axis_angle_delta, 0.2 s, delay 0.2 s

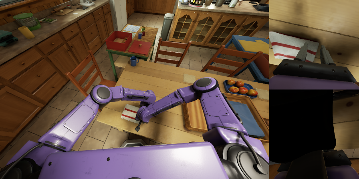R 323 -66 38, 8 6 -99, -34 -94 -9, 44. L 419 -106 38, -2 10 -99, -35 -93 -9, 44. Base. Camera 122 -5 784, 57 -4 -82, -6 -100 0

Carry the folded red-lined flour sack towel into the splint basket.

right position: 0.0 -0.1 -2.1
left position: 0.0 0.0 -2.2; rotation: -0.79 -0.60 -0.10 0.3
